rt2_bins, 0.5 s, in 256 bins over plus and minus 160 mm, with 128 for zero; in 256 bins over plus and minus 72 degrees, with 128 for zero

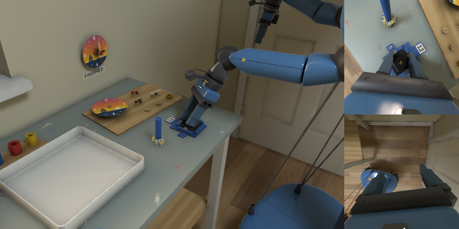R 546 -240 147, 16 5 -99, 43 -90 3, 94. L 375 382 42, 23 44 -87, 88 -47 -1, 44. Base. Camera -172 956 544, 63 -57 -53, -66 -75 2

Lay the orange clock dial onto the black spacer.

0 128 128 128 128 128 128 0 140 135 175 126 111 146 126 128 128 128
